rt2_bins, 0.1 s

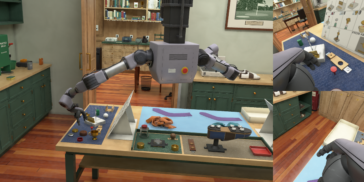R 480 -572 425, 41 24 -88, -9 -95 -30, 63, tips 15 -7 124, 25 99 126, 5 44 74, -11 40 66, -27 38 59. L 270 586 95, -15 -26 -95, -84 54 -1, 84, tips 15 3 124, 25 -96 125, 5 -96 125, -11 -40 66, -27 -38 59. Base. Camera -1726 700 906, 93 -25 -27, -25 -97 3

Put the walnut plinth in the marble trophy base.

0 128 128 128 128 128 128 88 128 128 128 128 128 128 128 128 128 128 128 128 128 128 128 122 127 119 127 129 126 32 128 128 128 128 128 128 128 128 128 128 128 128 128 128 128 128 128 128
